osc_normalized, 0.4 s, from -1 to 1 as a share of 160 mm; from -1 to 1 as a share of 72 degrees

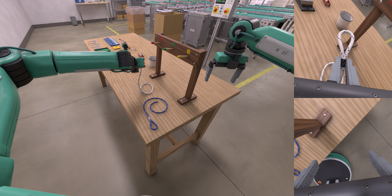R 652 -284 221, 0 0 -100, 0 -100 0, 110. L 799 124 188, 81 -21 -54, -6 -96 28, 11. Camera 139 9 537, 73 8 -68, 11 -99 0

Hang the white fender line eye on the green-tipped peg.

[0.000, 0.000, 0.000, 0.000, 0.000, 0.000, -1.00, -0.071, -0.125, 0.163, 0.007, -0.129, -0.186, 1.00]
